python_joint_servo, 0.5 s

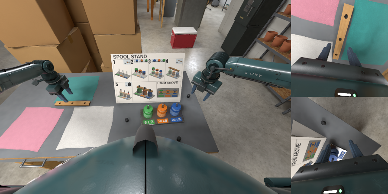R joints 84 53 -97 99 -103 78 94, 485 -281 949, 10 -8 -99, -71 -70 -2, 57. L joints 75 51 -96 54 94 -71 -87, 533 465 879, -1 -1 -100, 100 1 -1, 52. Torso joints 467. Base. Head 0 50. Camera 106 0 1389, 64 0 -77, 0 -100 0
right.servo_j([1.462, 0.929, -1.699, 1.732, -1.798, 1.360, 1.640])
right.gripper.move(0.057)
left.servo_j([1.315, 0.897, -1.677, 0.940, 1.634, -1.240, -1.524])
left.gripper.move(0.052)
torso.move(0.467)
base.move(0.000, 0.000, 0.000)
head.move(0.000, 0.879)

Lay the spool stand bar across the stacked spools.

right.servo_j([1.448, 0.881, -1.670, 1.555, -1.726, 1.380, 1.774])
right.gripper.move(0.053)
left.servo_j([1.271, 0.865, -1.668, 0.877, 1.642, -1.204, -1.557])
left.gripper.move(0.047)
torso.move(0.464)
head.move(0.000, 0.876)
